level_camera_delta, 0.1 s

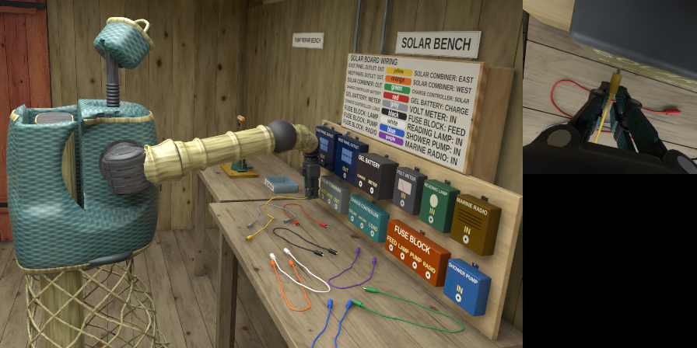R 261 637 2105, 11 99 3, 29 0 -96, 13. Base. Camera 726, 1 26 97, 100 -5 0

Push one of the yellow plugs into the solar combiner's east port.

R507500502500500500487 B500500500
